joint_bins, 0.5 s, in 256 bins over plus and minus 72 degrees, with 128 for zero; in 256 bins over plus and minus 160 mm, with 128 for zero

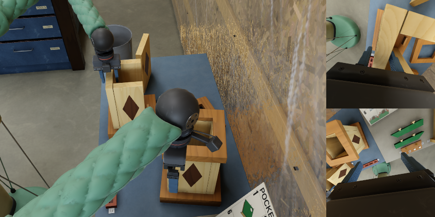R joints 103 36 -90 86 -80 98 -130, 870 -172 513, 0 0 -100, 0 -100 0, 110. L joints 111 78 -120 134 86 -80 -22, 531 389 275, 0 1 -100, 98 22 0, 48. Torso joints 712. Camera 901 -590 1175, -10 67 -73, 99 12 -2

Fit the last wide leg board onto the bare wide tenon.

128 128 128 128 128 128 128 255 130 129 131 128 131 125 127 111 128
